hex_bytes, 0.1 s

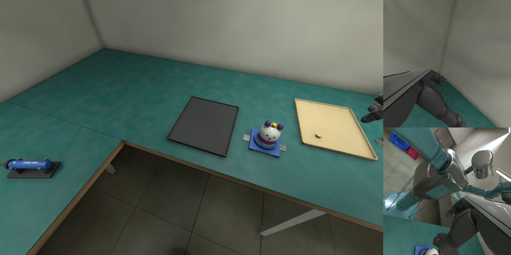R 326 185 203, -28 96 4, -78 -20 -59, 36, tips 15 12 124, 15 82 125, 6 44 74. L -112 -25 329, 52 56 64, 76 4 -65, 96, tips 15 12 123, 21 -106 124, 4 -106 125. Base. Camera 407, 0 75 66, 100 0 0

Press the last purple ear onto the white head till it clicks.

done
